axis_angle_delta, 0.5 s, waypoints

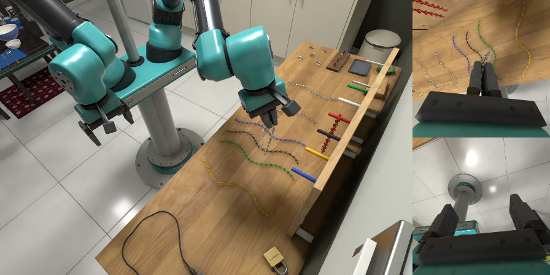R 470 -338 1002, 0 0 -100, 0 -100 0, 94. L 776 -49 1022, 27 13 -95, -41 -88 -24, 6. Camera 988 -419 1472, -50 39 -78, 69 72 -9

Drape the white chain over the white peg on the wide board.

left position: 3.2 7.2 3.0; rotation: 0.27 -0.26 -0.93 20.3; gripper: 0.0
